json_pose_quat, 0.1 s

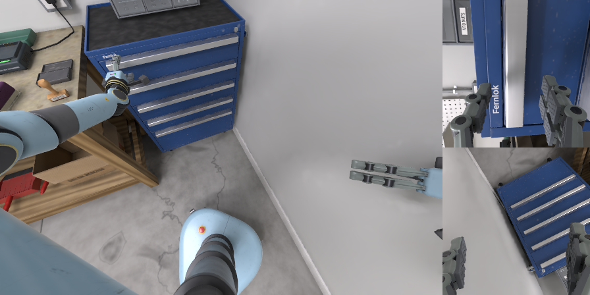R 391 -260 114, 33 58 -75, -51 78 37, 104. L 508 613 97, 79 60 -11, -9 -6 -99, 58. Camera 131 25 468, 44 18 -88, 38 -92 0
{"right": {"position": [0.391, -0.260, 0.114], "rotation": [0.242, -0.209, 0.911, 0.261], "gripper": 0.104}, "left": {"position": [0.508, 0.613, 0.097], "rotation": [0.598, -0.665, 0.335, -0.296], "gripper": 0.058}}

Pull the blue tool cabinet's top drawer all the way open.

{"left": {"position": [0.523, 0.624, 0.097], "rotation": [0.598, -0.666, 0.334, -0.295]}}
